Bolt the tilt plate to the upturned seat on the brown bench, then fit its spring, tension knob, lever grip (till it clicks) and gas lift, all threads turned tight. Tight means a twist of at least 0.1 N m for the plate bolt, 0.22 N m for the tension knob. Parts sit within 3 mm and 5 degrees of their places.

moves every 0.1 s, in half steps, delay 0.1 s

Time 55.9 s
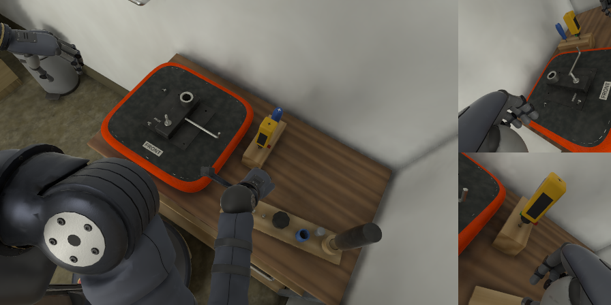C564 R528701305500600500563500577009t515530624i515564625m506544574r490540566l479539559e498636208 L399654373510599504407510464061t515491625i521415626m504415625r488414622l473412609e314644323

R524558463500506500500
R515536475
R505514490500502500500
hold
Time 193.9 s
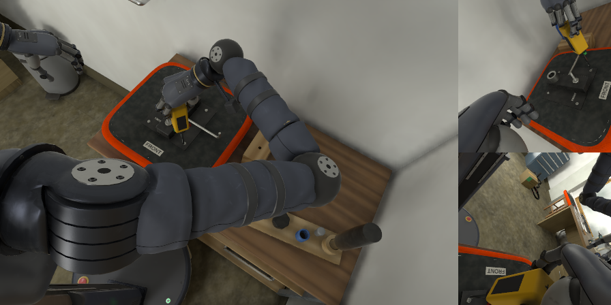C564 R475662352484596522409494460036t515522624i523572626m506573625r490543556l478542551e542615287 L399654373510599504407510464061t515491625i521415626m504415625r488414622l473412609e314644323

hold
hold
Rt501532489i499484496m499484494
Rt502533489i499483496
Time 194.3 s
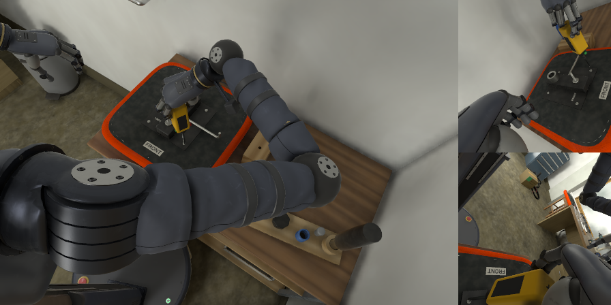C564 R475662352484596522409494460036t512521624i524571625m506573625r490543556l478542551e542615287 L399654373510599504407510464061t515491625i521415626m504415625r488414622l473412609e314644323

Rt502533489m499483494
R502490496502502500500
R505468490502504500500
R517458477500512500500t502531490i498485496m499484494
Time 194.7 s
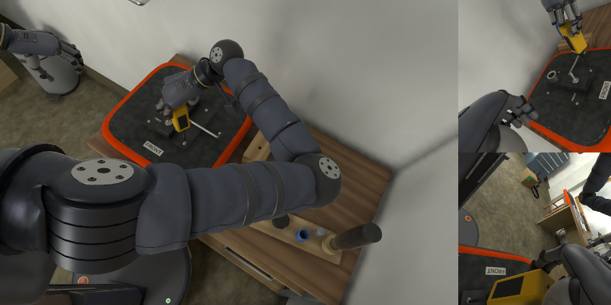C564 R475661351485596522408495461036t511522624i525571625m506574625r490543556l478542551e543615286 L399654373510599504407510464061t515491625i521415626m504415625r488414622l473412609e314644323

R536474456500524500500
R553494443500532500500t502529491i498486496m499484495
R565502448500534500500
R572500462500536500500
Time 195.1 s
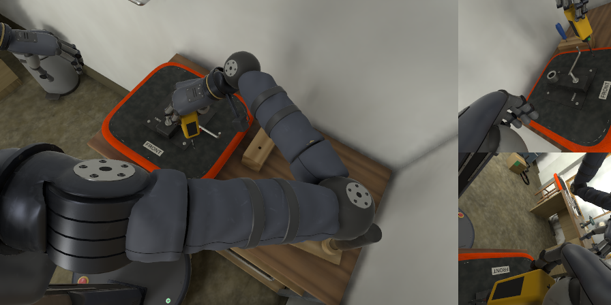C564 R485656342490596525402495479036t509522624i525571625m506574625r490543556l478542551e548606272 L399654373510599504407510464061t515491625i521415626m504415625r488414622l473412609e314644323

R577500478498536500500
R580502492498536500500
R582502501500536500500t504530491
R582500505500536500500
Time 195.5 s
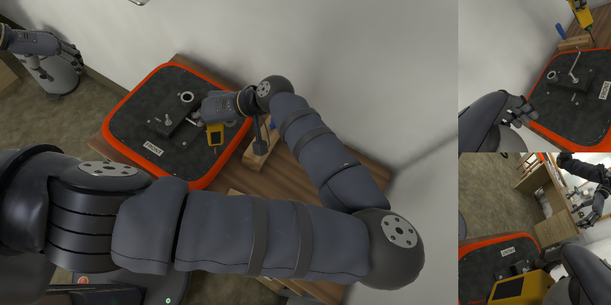C564 R502657338497596526400495507036t509522624i524571625m506574625r490543556l478542551e551590256 L399654373510599504407510464061t515491625i521415626m504415625r488414622l473412609e314644323

R583500513500536500500
R581500520500536500500
R580500528500536498500
R578500532500536498500
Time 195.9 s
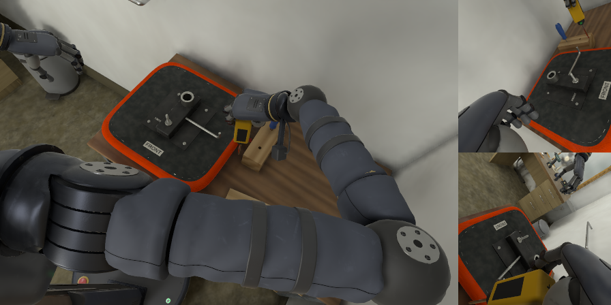C564 R523658342505596526407495537036t509522624i524571625m506574625r490543556l478542551e550583251 L399654373510599504407510464061t515491625i521415626m504415625r488414622l473412609e314644323

R576500534500536500500
R566504530500530500500
R545516520500520498500
R523520511502512498500
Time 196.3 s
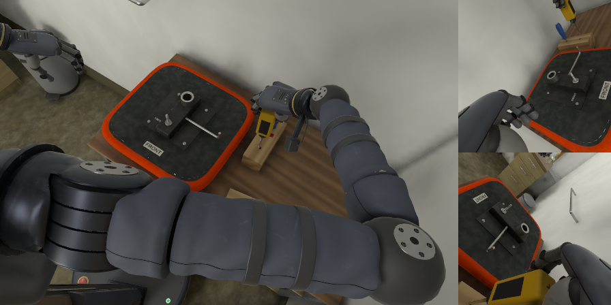C564 R537660349510597524418495556036t509522624i524571625m506574625r490543556l478542551e550585253 L399654373510599504407510464061t515491625i521415626m504415625r488414622l473412609e314644323

R506512504
R500500500
hold
hold
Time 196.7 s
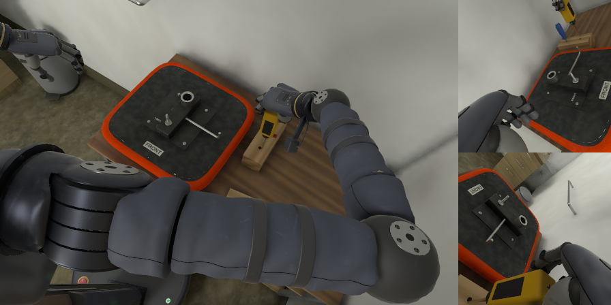C564 R539661349511596524419495558036t509521624i524571625m506574625r490543556l478542551e550586253 L399654373510599504407510464061t515491625i521415626m504415625r488414622l473412609e314644323

hold
R496506500502500502500
R494514500506500504500
R496520500
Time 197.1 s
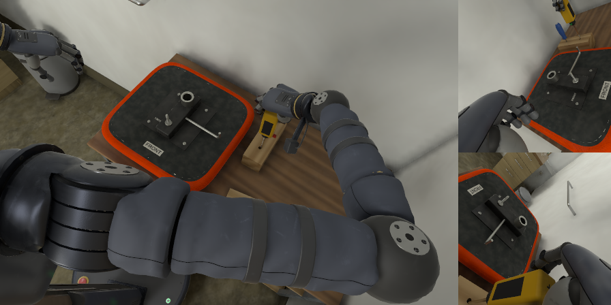C564 R538663349510596526419492558036t509522624i524571625m506574625r490543556l478542551e550586253 L399654373510599504407510464061t515491625i521415626m504415625r488414622l473412609e314644323

R498522500502500502500
R498530498
R500538498
R500544500
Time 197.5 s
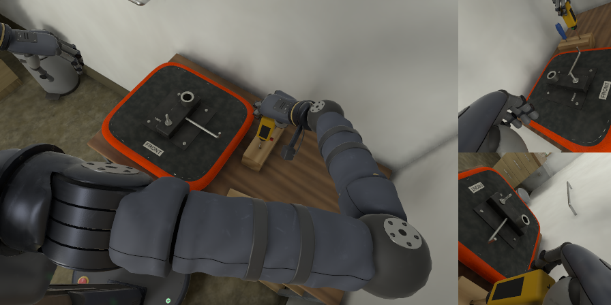C564 R538670349509596527419491558036t509521624i524571625m506574625r490543556l478542551e550590255 L399654373510599504407510464061t515491625i521415626m504415625r488414622l473412609e314644323

R498546500
R498536498
R498524498
R498510500
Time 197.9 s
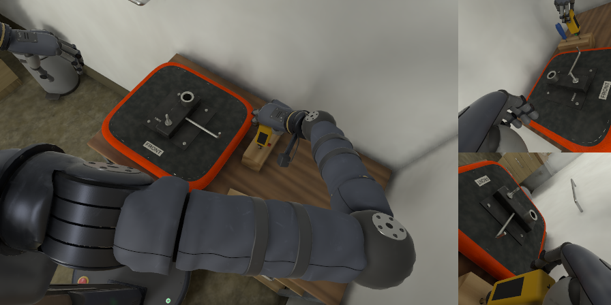C564 R538679349509596527419491558036t509521624i524571625m506574625r490543556l478542551e550595257 L399654373509599504407510464061t515491625i521415626m504415625r488414622l473412609e314644323

hold
hold
Rt506530491m499483494
R500498498
Rt503516497i499493499m500491498
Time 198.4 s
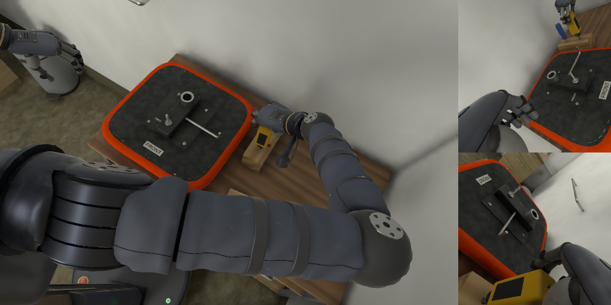C564 R538679349509596527419491558036t509521624i524571625m506574625r490543556l478542551e550595257 L399654373510599504407510464061t515491625i521415626m504415625r488414622l473412609e314644323

Rt499500500i500499500m500500501
R498500500t499499500i500501500m500502500
Rt499498500i500503500m500503500
Rt500497500i500504500m500504500
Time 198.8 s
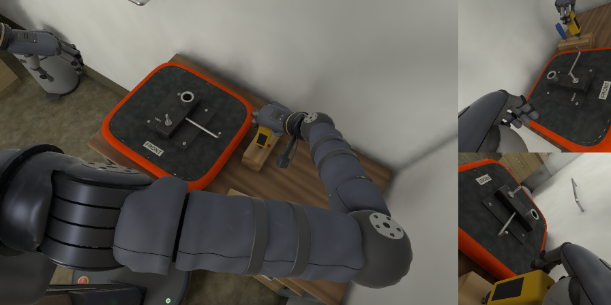C564 R538679349509596527419491558040t509519624i525572625m506576626r490543556l478542551e550595257 L399654373510599504407510464061t515491625i521415626m504415625r488414622l473412609e314644323

Rt502492500i500508500m500507500r500499502l500499501
Rt504490500i500509500m500508500r500500504l501498505
Rt504493500i499507500m500504500r500499504l500499503
Rt504498500r500497504l501499506
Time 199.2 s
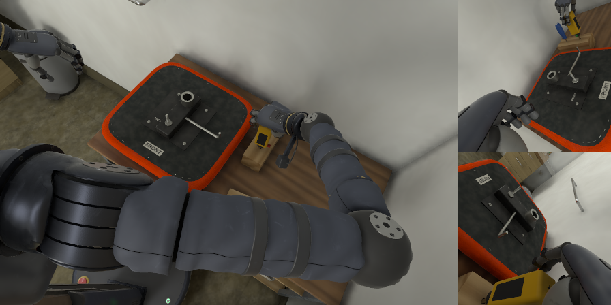C564 R538679349509596527419491558056t512511624i525581626m507583626r490543559l478540554e550595257 L399654373510599504407510464061t515491625i521415626m504415625r488414622l473412609e314644323

Rr500498504l500499504
R500488500i500501500r500499504
R500468500r500501503l500500502
R500452500r500500502
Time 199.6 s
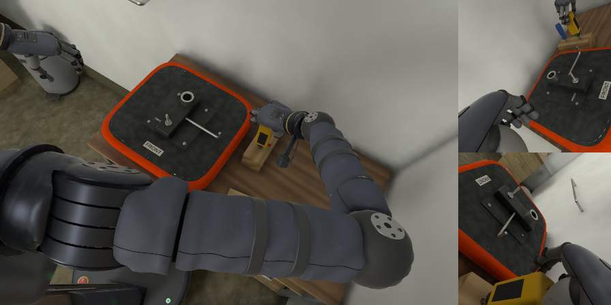C564 R538676349509596527419491558058t514510624i524583626m507583626r490541564l478539558e550593256 L399654373510599504407510464061t515491625i521415626m504415625r488414622l473412609e314644323

R500444500r500500502l501500501
R500446500
R500452500
R500468500
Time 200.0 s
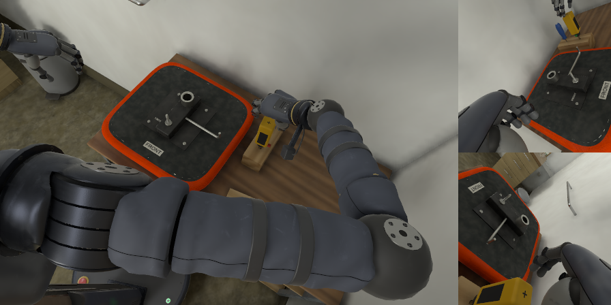C564 R538665349509596527419491558058t515510624i524583626m507583626r490541566l479539560e550587253 L399654373510599504407510464061t515491625i521415626m504415625r488414622l473412609e314644323

R500486500
hold
hold
hold
R500500500
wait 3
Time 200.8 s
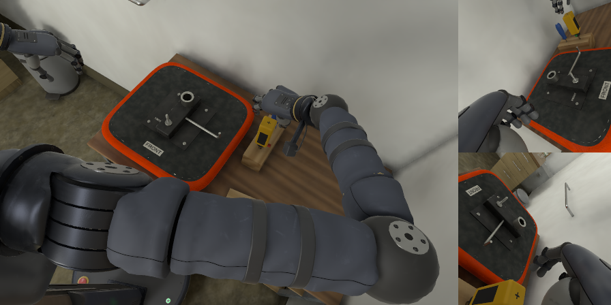C564 R538663349509596527419491558058t515510624i524583626m507583626r490541566l479539560e550586253 L399654373510599504407510464061t515491625i521415626m504415625r488414622l473412609e314644323

hold
R502498502490500507500t501504500i500499500m500498499
R502498504479498515500t501510500i500496500m500495499r500500498l500500499
R502500506473496520500t500504500i500498500m500498499r500499500l500499500
R504500506471496520500t500499500
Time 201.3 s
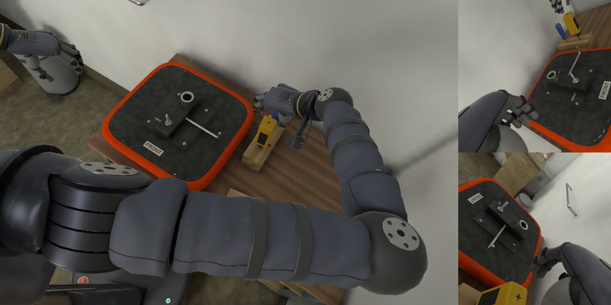C564 R538663349501598517419491558050t515516624i524581626m507580625r490541565l479539559e551590255 L399654373510599504407510464061t515491625i521415626m504415625r488414622l473412609e314644323

R504500504475498517500m500502500r500500501l500500501e498532536
R502500502479498513500
R500498502488498509500t500498500
R498500500496500502500
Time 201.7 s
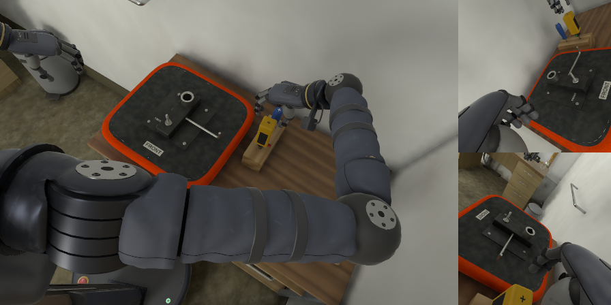C564 R538663350489599500419491558053t515513624i524581626m507581625r490540566l479539560e550597263 L399654373510599504407510464061t515491625i521415626m504415625r488414622l473412609e314644323

hold
hold
hold
Re498510496
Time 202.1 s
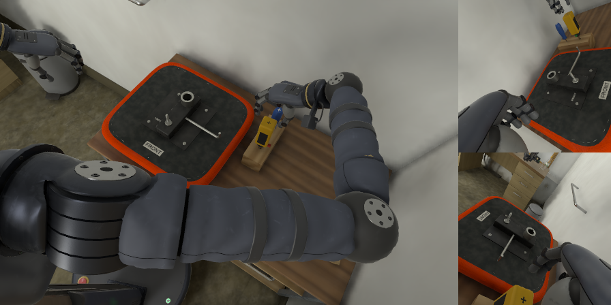C564 R538663349489599499419491558054t515512624i524581626m507581625r490540566l479539560e550598264 L399654373510599504407510464061t515491625i521415626m504415625r488414622l473412609e314644323

hold
Re496524496
Re494534496
Re492536496
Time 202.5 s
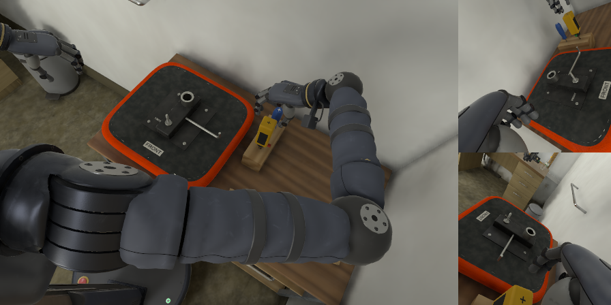C564 R538663350489599499419491558054t515512624i524581626m507582625r490540566l479539560e550601264 L399654373510599504407510464061t515491625i521415626m504415625r488414622l473412609e314644323

Re490536497
Re488540499
Re486544501
Re484546503
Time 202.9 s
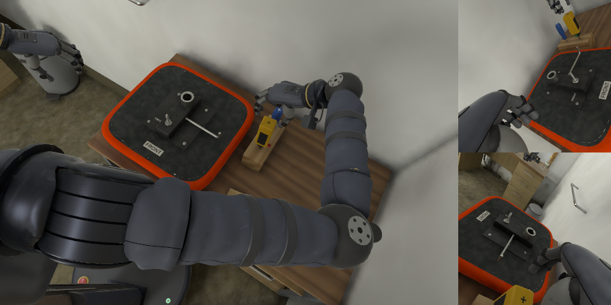C564 R538663350489599500419491558054t515512624i524581626m507582625r490540566l479539560e547609263 L399654373510599504407510464061t515491625i521415626m504415625r488414622l473412609e314644323

Re480552505
Re476554509
Re473556514
Re469556518
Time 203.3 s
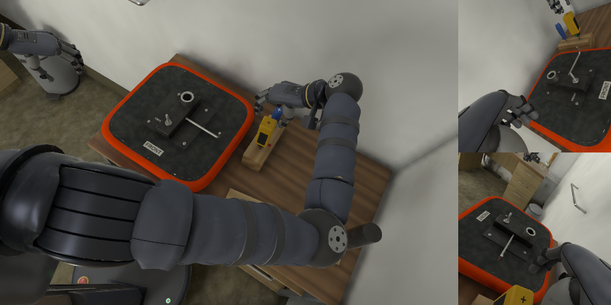C564 R538663349489599500419491558054t515512624i524581626m507582625r490540566l479539560e543621264 L399654373510599504407510464061t515491625i521415626m504415625r488414622l473412609e314644323

R500500500e477540515
Re490516509
hold
hold
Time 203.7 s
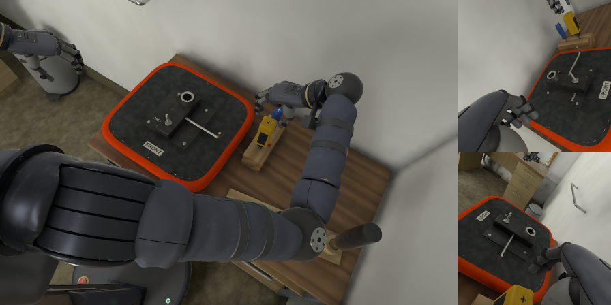C564 R538663349489599499419491558054t515512624i524581626m507582625r490540566l479539560e538629266 L399654373510599504407510464061t515491625i521415626m504415625r488414622l473412609e314644323

R509484477502504498500
R520470455504510496500
R528466432504516494500
R535472416504518492500
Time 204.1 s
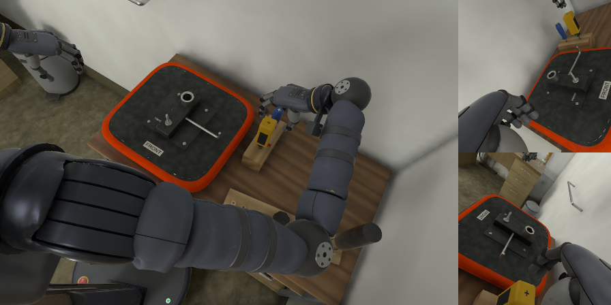C564 R542658341492600502423492564054t515512624i524581626m507582625r490540566l479539560e539626255 L399654373510599504407510464061t515491625i521415626m504415625r488414622l473412609e314644323

R539482408504518492500
R539494408506516494500
R539508410504518492500
R539522410503518490500
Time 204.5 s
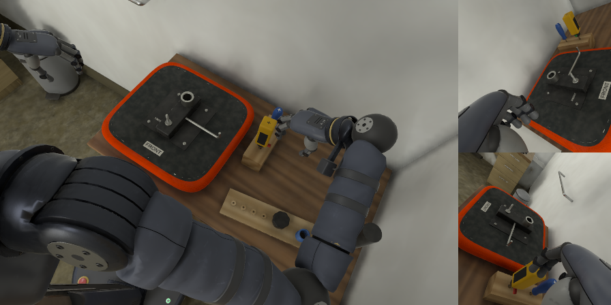C564 R550656323498600507431493572054t515512624i524581626m507582625r490540566l479539560e535627241 L399654373510599504407510464061t515491625i521415626m504415625r488414622l473412609e314644323

R537536414503518490500
R534550420502520492500
R530564428502520492500
R526574434501518490500
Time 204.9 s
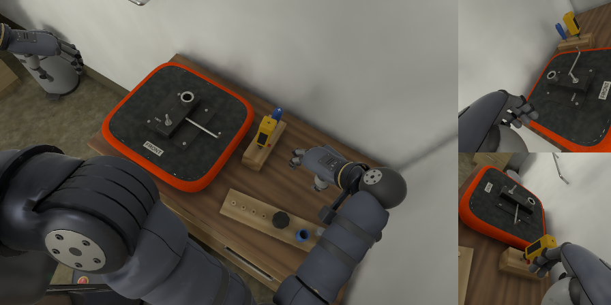C564 R558664305506599509442496582054t515512624i524581626m507582625r490540566l479539560e523634227 L399654373510599504407510464061t515491625i521415626m504415625r488414622l473412609e314644323

R525580443501518490500
R523582447501518490500
R521584449501516490500
R519584451501516490500
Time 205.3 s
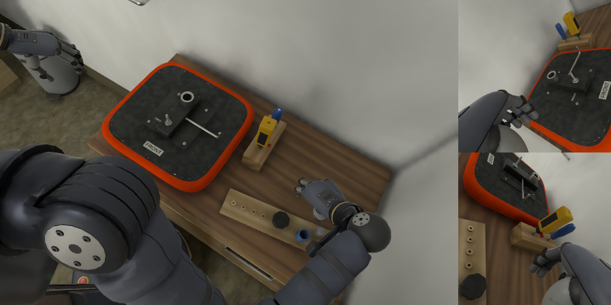C564 R564682292514599509454498589054t515512624i524581626m507582625r490540566l479539560e511640221 L399654373510599504407510464061t515491625i521415626m504415625r488414622l473412609e314644323

R519584453501516490500
R520582455501516490500
R516568463502514492500
R511548475502510494500
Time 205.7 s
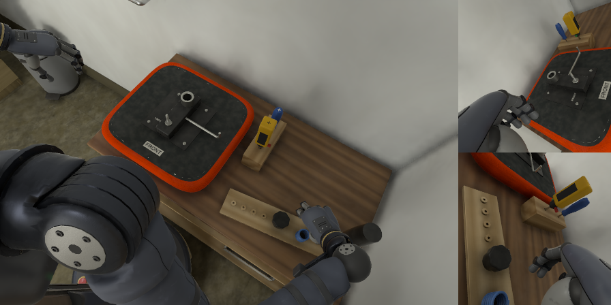C564 R569702281523597508466500594054t515512624i524581626m507582625r490540566l479539560e500646219 L399654373510599504407510464061t515491625i521415626m504415625r488414622l473412609e314644323

R505524488
R500506496
hold
hold
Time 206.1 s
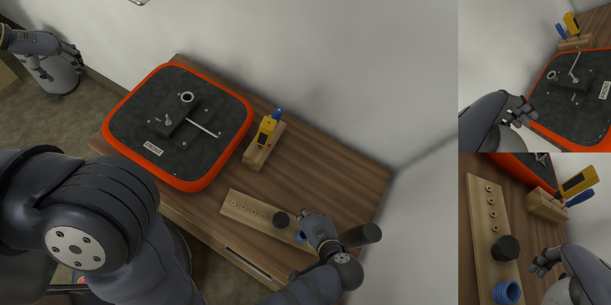C564 R569705279524597508467500595054t515512624i524581626m507582625r490540566l479539560e499647220 L399654373510599504407510464061t515491625i521415626m504415625r488414622l473412609e314644323

hold
hold
R502522502
R502544502
R502552504
